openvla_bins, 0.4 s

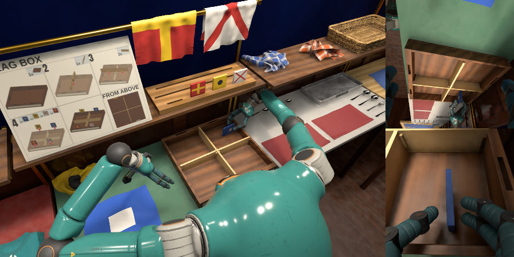R 221 -17 1355, -62 75 24, -52 -62 58, 28, tips 0 -23 145, 12 22 147, -12 22 147. L -134 157 922, 35 35 87, -65 -58 49, 126, tips 0 75 145, 12 -74 147, -12 -74 147. Base. Camera 1795, 2 -70 -71

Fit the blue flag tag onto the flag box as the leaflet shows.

125 131 129 128 128 128 56 128 128 128 128 128 128 128 128 128 128 128 128 128 128 128 255 128 128 128 128 128 128 128 128 128 128 128 128
